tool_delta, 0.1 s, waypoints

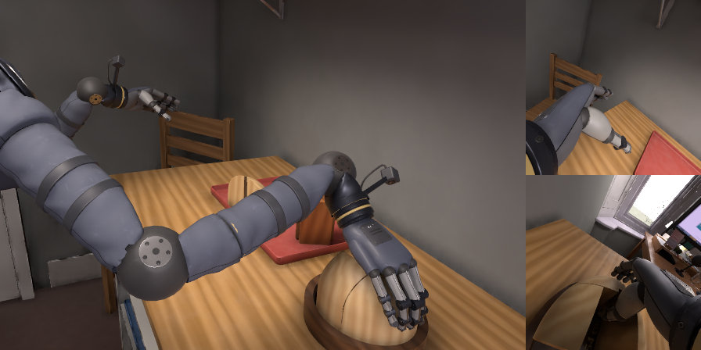R 217 416 559, 19 98 -9, 44 -17 -88, 70, tips 15 4 124, 21 89 126, 4 89 126, -12 90 122, -28 92 108. L -253 283 1249, 88 48 5, -2 15 -99, 96, tips 15 12 123, 21 -106 124, 4 -106 125, -13 -107 122, -28 -104 102. Base. Camera 502, 1 35 93, 100 -4 0

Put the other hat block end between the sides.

R505506463500500500509t500495500i500505500m500506500r500506500l500504498 B500500500
